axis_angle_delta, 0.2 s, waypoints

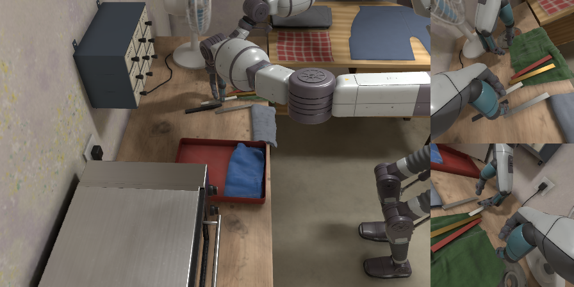R 788 -344 874, 2 1 -100, 83 56 2, 24, tips 21 36 153, 30 80 155, 6 80 155. L 822 -161 873, -11 29 -95, -32 90 31, 22, tips 21 -36 153, 30 -80 155, 6 -79 155. Base. Camera 700 984 1855, 9 -67 -74, -100 -9 -4

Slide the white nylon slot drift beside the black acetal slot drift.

right position: 0.0 0.0 0.0; rotation: 0.11 0.26 0.96 0.2; gripper: 2.3; thumb: 0.0 -0.1 0.1; index: 0.0 0.0 0.0; middle: 0.0 -0.1 0.0
left position: 0.0 0.0 -0.3; gripper: 2.3; thumb: 0.0 0.0 0.1; index: 0.0 -0.1 0.0; middle: 0.0 0.0 0.0
base: -0.1 -0.1 0.0
